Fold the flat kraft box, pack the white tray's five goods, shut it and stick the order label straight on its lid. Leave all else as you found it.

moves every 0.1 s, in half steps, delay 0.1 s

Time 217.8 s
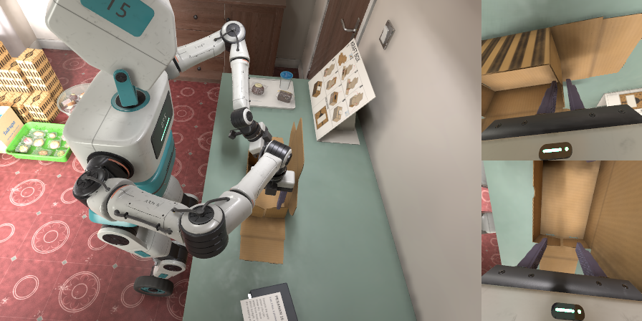C552 R533711371501600500599499489075e490631310 L549722425558581493511500599024e501631495

R494530493520500499500 L455438504
R494532493518500498500 L460440510499496502503e473458520
R498532495510502497500 L471458525493480512500e473468524
L482474540485460522507
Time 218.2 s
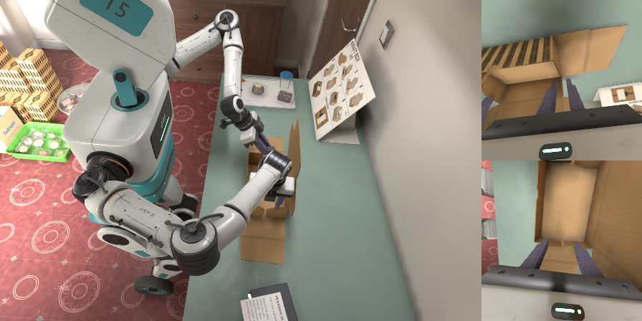C552 R532711371501599514599500489067e486634302 L540709427558581493510501599024e496623499

R500532496498500499500 L490486552483448528500
L495492558479442531504
L496494559479440532500
L496496559479442532505
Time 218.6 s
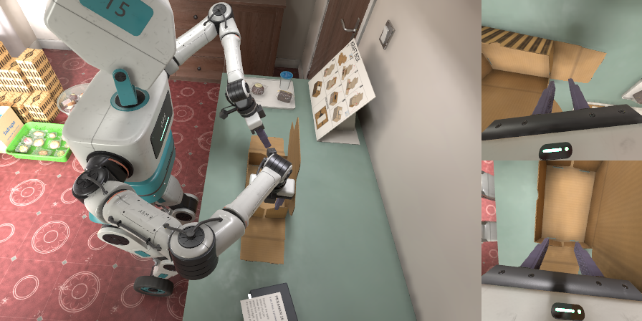C552 R532711371501599516599501488066e485635301 L536705438543590500473513595035e490622507

L498504555479442531500e478514534
L500514554482442529506e482518529
L505528560489444523500e487520523
L508546568495444517507e491520518
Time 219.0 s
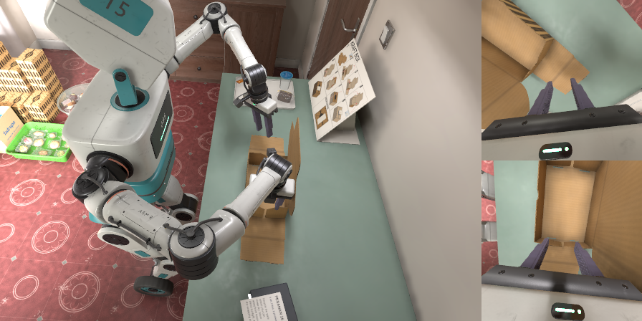C552 R532711371501599516599501488066e485635301 L535705450520598499431515570046e485626515

L511562566501446515500
L514574563503446514507
L515580560504446512500
L513576554502452511500
